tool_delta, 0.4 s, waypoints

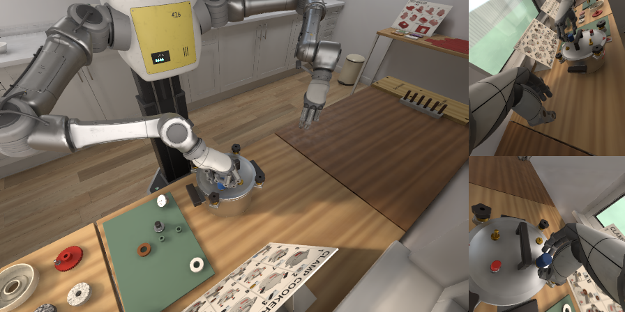R -31 540 423, 0 100 0, 99 0 -13, 36, tips 14 25 134, 26 77 135, 7 78 135, -11 45 65. L 268 471 655, 0 100 0, 30 0 96, 32, tips 15 -27 135, 26 -74 136, 7 -75 136, -11 -43 71. Base. Camera 703, 1 71 71, 100 -2 0

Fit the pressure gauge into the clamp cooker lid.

R497486468499505503509t499494500i499506500m500505501r501498507 L500500500500500500499t500500500m500500500r500500500 B500500500
